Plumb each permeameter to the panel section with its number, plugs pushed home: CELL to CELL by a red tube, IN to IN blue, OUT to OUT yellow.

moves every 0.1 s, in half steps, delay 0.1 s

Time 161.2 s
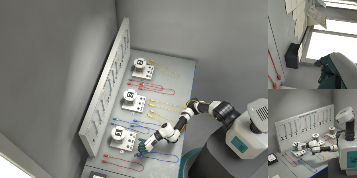C558 R502902389415551512477484404072t515488623i516605624m506544575r490540566l479539559e601897461

R547562486514496491500
R543554484511494490500
R538546486511494490500
R533538486510494493500
R530530488506496495500
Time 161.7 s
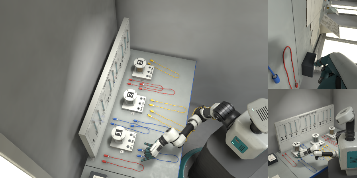C558 R512916386418556514480496402072t515488623i516605624m506544575r490540566l479539559e614906451

R523522489505496496500
R518514491
R510506493504498498500
hold
hold
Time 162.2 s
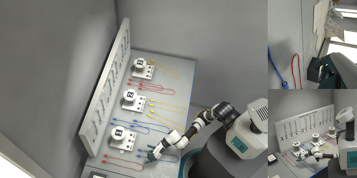C558 R517921384419557514483500401072t515488623i516605624m506544575r490540566l479539559e620909446

R500498500
hold
Rt500501500i500499500
R494502501t500512501i500489501
R482510504t500511501i500488501
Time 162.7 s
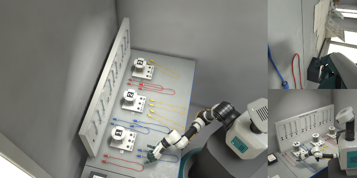C558 R517921384419557514483500401070t515489623i516604624m506544575r490540566l479539559e620909446

R472516507t500515501i500485501
R470518508497500499500t500513500i500486500
R478512504t500513500i500486500
R487504502t500513500i500488500
Rt500512500i500488500
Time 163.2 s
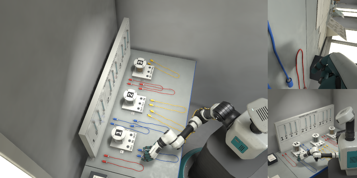C558 R511925386420558514483499401037t515510624i516581625m506544575r490540566l479539559e615907449

Rt500510500i500488500
Rt500509500i499493500
Rt500508500i499496500
R502498499t500501500i500497500
Rt501510498i502487497m500500498r500501498l500501499
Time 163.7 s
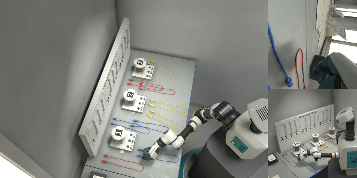C558 R510925386420558514483499401016t515525625i515569625m506544575r490540566l479539559e615907449

Rt500505499i501495499m500500499r500500499l500501500
R500498500t501515496i502487496m500500497r500501498l500500499
Rt500502500i500500501m500500501r500500501l500500501
Rt499495502i498506502
hold
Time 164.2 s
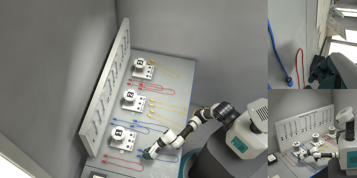C558 R510925386419558514483499401001t516535622i517558624m506544573r490540565l478539559e615907449

R502500499
R497510499t500498500
R489524501
R483538502503498501500i500501500
R481548502
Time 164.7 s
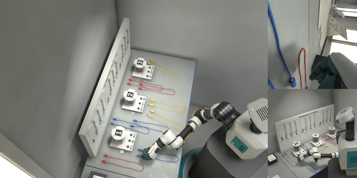C558 R509928387419558514483499401012t515527624i515565625m506544574r490540566l478539559e615907449

R487548502
R493540499
R499526498
R500516500
R500506500
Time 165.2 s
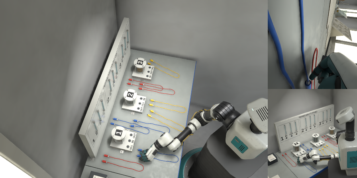C558 R507938387419557514484500401012t515527624i515566625m506544574r490540566l478539559e615908446

R502502499
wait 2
Rt501502500i500499500
Rt500505500i500495500
hold
Rt501505500i501494500
Rt500505500i501494500
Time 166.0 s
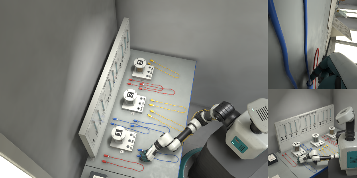C558 R507939387419557514484500401008t515531624i515563626m506544574r490540566l478539559e615909445

Ri501493500
Rt500500499
Rt501510496i502487495m500500499r500500499l501500499
Rt503521492i504478490m500500497r500500497l501500497
Rt504529488i506473486
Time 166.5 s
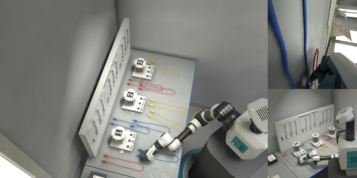C558 R507939387419557513484500401003t515533624i516559626m506544574r490540566l479539559e615909445

Ri505474487m500500497r500500497
Rm500500497r500500497l500500498
Rm500500497l501500498
Rm500500497r500500497l501501498
Rm500500497r500500497l500501498
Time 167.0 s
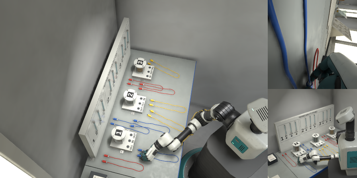C558 R507939387419557513484500401001t515534624i516558625m506544569r490540561l479540555e615909445

hold
Rm500500497r500501497l500500498
hold
R500498500m500500497l500501498
R500490500
R502478499m500501498r500501499
R504462498496504497500t503523491i504478490
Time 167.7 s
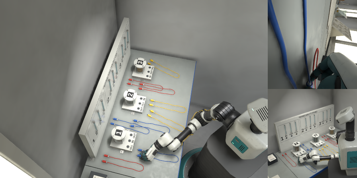C558 R507938387419557514484500401001t515534624i516558625m507544564r490541557l478541551e615909446

R506454499492512493500t502515495i502486494m500501499
R511456504485522483500t502512496i502489496r499501499
R513462505480534476500i502488496
R514468506475542472500
R512474507470548470500r500501500
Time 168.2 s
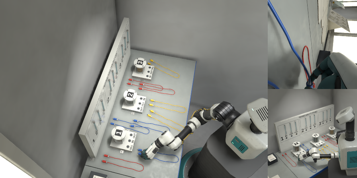C558 R508930388427566518471494404003t516534624i516559625m507545563r490542556l478542551e614908447

R510478511469550473500
R505478511470552474500
R502480513469552477500
R499480512468552480500
R498480514469554482500
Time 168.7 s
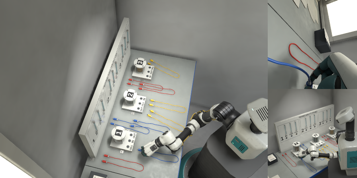C558 R511926391453585523433483427003t516534624i516559626m507545562r490543556l478542551e611909442

R495480513470556483500
R494480514469556486500
R490482516469556491500
R488482517470556492500
R486482518471558494500
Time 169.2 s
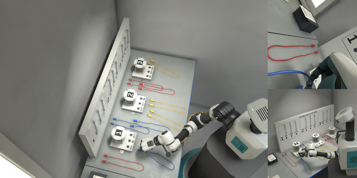C558 R510923394474595516407480469003t516534624i516559626m507545562r490543556l478542551e606909439

R483482519470558497500
R481484520471558499500t500512496
R479484521470558503500
R478486519471558505500
R477486522472558507500
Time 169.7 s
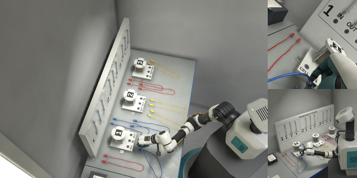C558 R506919399481598501404481521003t516534624i516559626m507545562r490543556l478542551e600908436

R475486523472558507500
R474486524471558509500
R472488525473558513500
R470488525474558515500
R470488525475558517500
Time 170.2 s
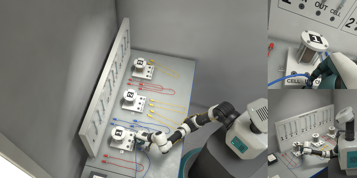C558 R499917404472595490427485566003t515534624i516559626m507545562r490543556l478542551e594907433

R468488526476558518500
R468490526476556518500
R468496526478552519500
R471506523482546518500
R479522517488534512500
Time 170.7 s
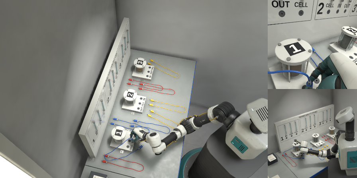C558 R491915410453588488466494594003t515534624i516559626m507545562r490543556l478542551e588905428

R488532508493520508500
R497532504497510504500
R501524502
hold
hold
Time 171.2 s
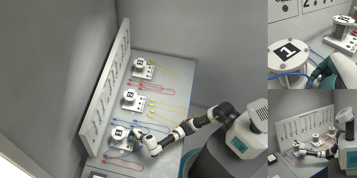C558 R487922413446584492483499599003t515534624i516559626m507545562r490543556l478542551e587905425

hold
hold
hold
hold
hold
R506500499507498505500i502486495
